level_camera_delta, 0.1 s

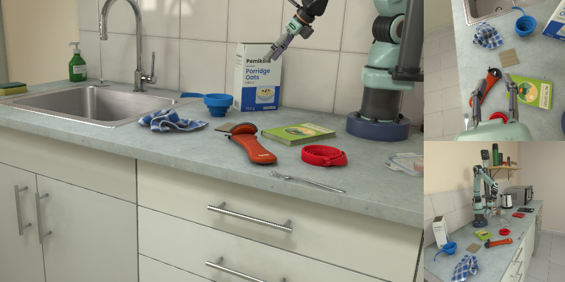R 152 120 1101, -52 80 30, 50 1 87, 37. Camera 1254, 1 30 95, 100 -3 0

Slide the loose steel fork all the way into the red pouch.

R518521440484498488486
